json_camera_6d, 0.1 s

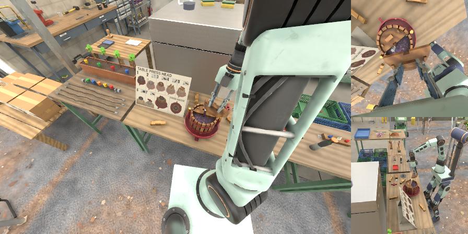R 202 -58 586, -14 69 71, 74 55 -39, 40. Base. Camera 1540, 0 -57 -82
{"arm": {"position": [0.202, -0.058, 0.586], "rotation": [0.660, -0.470, 0.587, 0.738, 0.553, -0.387], "gripper": 0.040}, "base": [0.000, 0.000, 0.000]}

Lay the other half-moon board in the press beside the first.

{"arm": {"position": [0.174, -0.050, 0.603], "rotation": [0.449, -0.588, 0.673, 0.888, 0.380, -0.260], "gripper": 0.030}, "base": [0.000, 0.000, 0.000]}
